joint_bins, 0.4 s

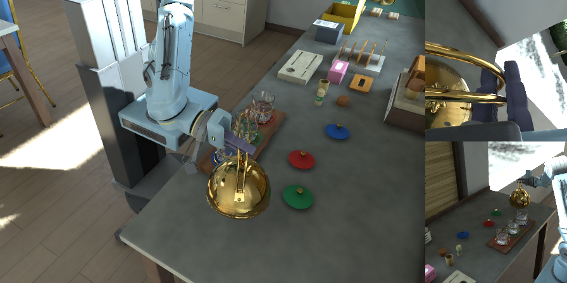R joints 23 24 -30 110 -47 -73 6, 562 -323 239, 98 4 -22, 21 -41 89, 8. Torso joints 393. Camera 721 -728 660, -38 63 -68, 85 52 1

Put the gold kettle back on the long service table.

124 129 116 133 146 169 124 0 128
